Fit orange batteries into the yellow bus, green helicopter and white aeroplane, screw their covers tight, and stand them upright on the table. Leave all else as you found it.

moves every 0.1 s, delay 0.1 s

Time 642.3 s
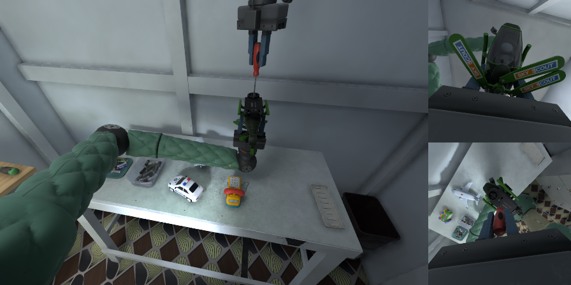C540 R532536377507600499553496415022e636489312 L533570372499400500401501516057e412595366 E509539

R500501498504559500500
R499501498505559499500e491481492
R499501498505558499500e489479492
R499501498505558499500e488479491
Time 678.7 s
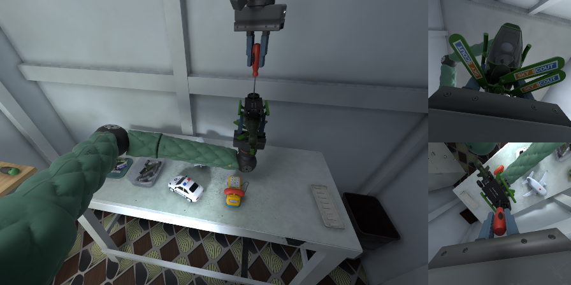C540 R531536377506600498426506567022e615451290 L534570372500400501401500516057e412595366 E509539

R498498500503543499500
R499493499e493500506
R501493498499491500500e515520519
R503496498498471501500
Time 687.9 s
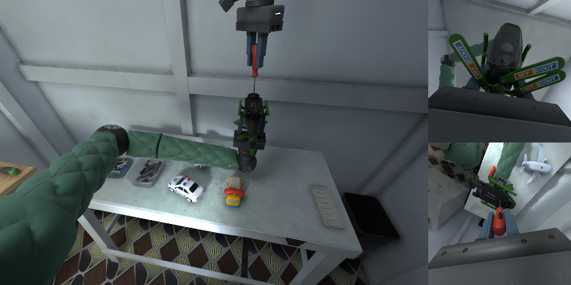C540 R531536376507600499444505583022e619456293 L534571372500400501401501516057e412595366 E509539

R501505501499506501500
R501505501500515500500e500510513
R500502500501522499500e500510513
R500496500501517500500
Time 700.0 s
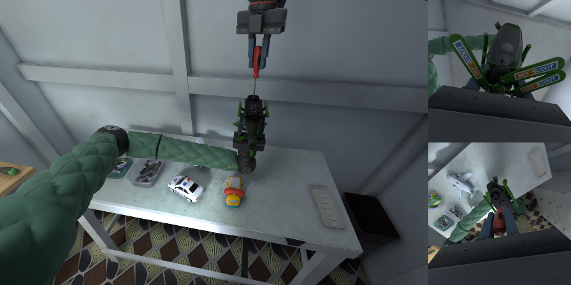C540 R533538379506600497576494436022e637495315 L533572372500400502401500516057e411595365 E509539

R502502496503549498500e496486495
R501502496503550498500e494486495
R501502496502549498500e493486495
R500502496502549498500e492485495
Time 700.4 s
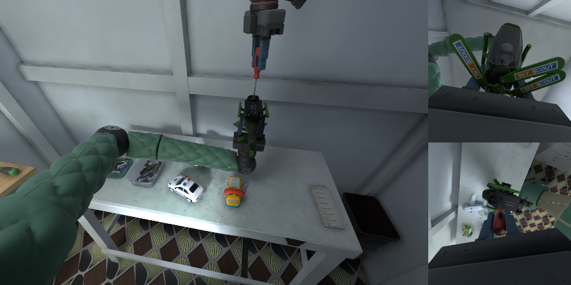C540 R534538378506600497514497401022e636486310 L533572372500400502401500516057e411595365 E509539

R499502496503548498500e491484495
R499502496503549498500e490484495
R498502496502548498500e489484496
R498502496502549498500e487483496
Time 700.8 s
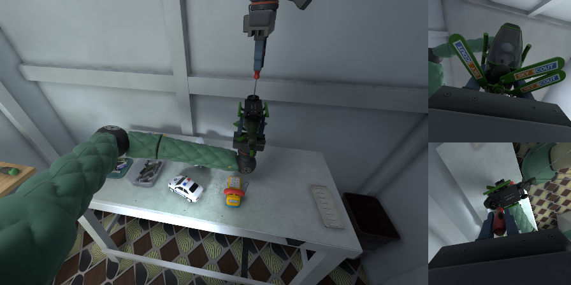C540 R534538377505600497446500416022e633477305 L533572372500400502401500516057e411595365 E509539

R498502496503549498500e486483495
R498502497503549498500e485484495
R497502497502547498500
R498502498501533498500e486489500
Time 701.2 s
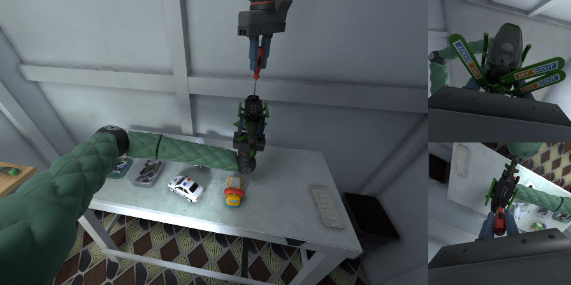C540 R533538376506600497404505471022e629468300 L534572372500400502401500516057e411595365 E509539

hold
R501502499500503500500
hold
R501502498
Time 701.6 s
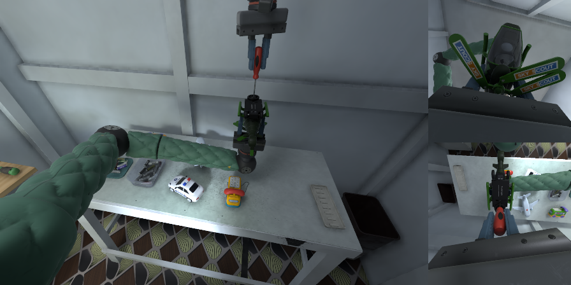C540 R532538376505600497400505492022e628466299 L534572372500400502401500516057e412595365 E509539

R500496498
R499488498
R504479498500496498500
R513475497500489497500e501500499
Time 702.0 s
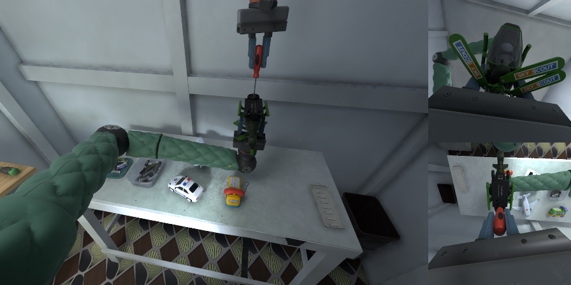C540 R533535376506600497401506491022e627465298 L533571372500400501401500516057e411595365 E509539

R531489493499477494500e515509497 L500499498
R549508490498464491500e531521496
R558521489498457490500e539528495
R559527490498455490500e541530491
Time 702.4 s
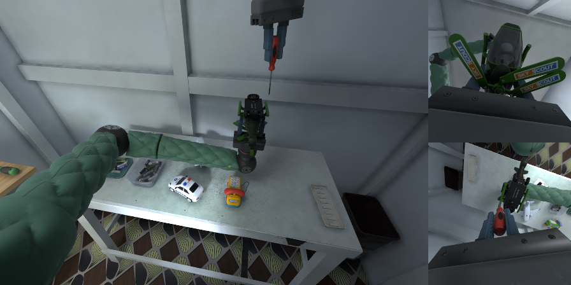C540 R548534374517599500414515452022e640471293 L534571372500400501401500516057e412595366 E509539

R549536492498455489500e536532494
R538546493498454488500e531534499
R528552495498454489500e527534501
R523554497498456489500e526533500
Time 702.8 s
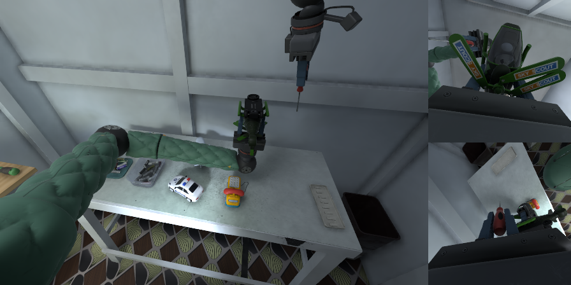C540 R568552371528595513467522408022e655484289 L533572372500400501401500516057e411595366 E509539

R522555497498456490500e525536499
R523555497498456490500e527537495
R523554496499456490500e527539492
R522554496499456490500e527537488
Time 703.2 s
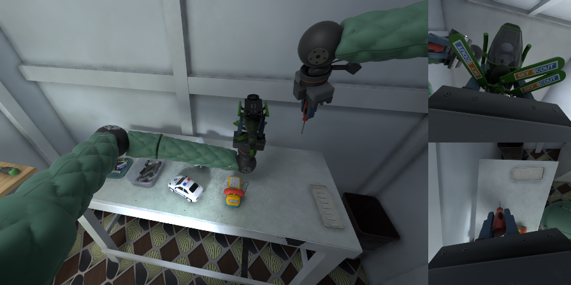C540 R579576370528591529533519408022e667499284 L533572372500400501401500516057e411595366 E509539

R521556495499456490500e526539486
R519555495499457490500e524538485
R516555491502462489500e522537485
R514556486507466488500e520537484
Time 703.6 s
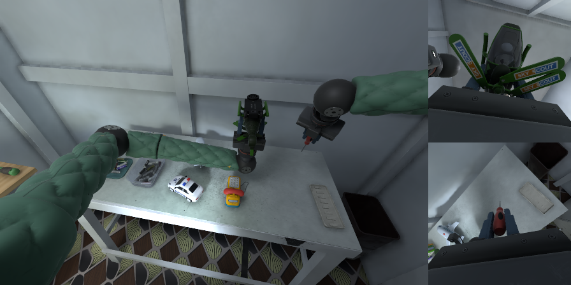C540 R588601369518588544585509447022e678515276 L533572372500400501401500516057e411595366 E509539

R509551481512475489500
R504546477516483491500
R500541474519490492500
R497535473521495494500
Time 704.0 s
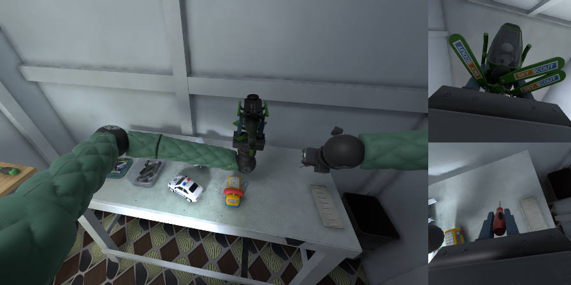C540 R591624360513576564598501479022e685532270 L533572372500400501401500516057e411595366 E509539

R495532473523498495500
R494530473523499495500
R493530471524500495500e497549516
R493529471524500496500e490543524 Le503503500
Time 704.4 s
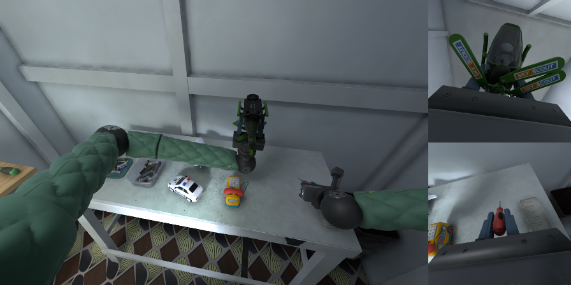C540 R590638348516550585598499482022e687554272 L533572372500400501401500516057e411595366 E509539

R493528471523499496500e486544526
R493529470523499496500e485550523
R494533471522500496500e482556522
R494536473520500496500e479556522
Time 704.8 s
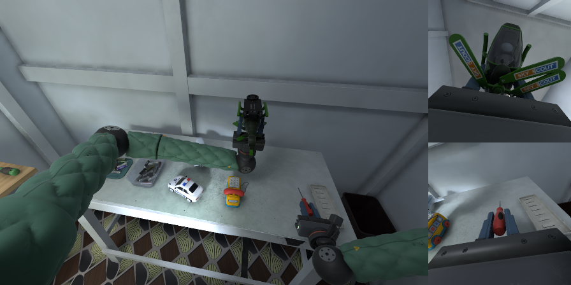C540 R588652336517518597598500482022e681576282 L533572372500400501401500516057e411596366 E509539

R495535480514500498500e484549509
R496529490508500499500e492539495
R498517497e498521492
hold
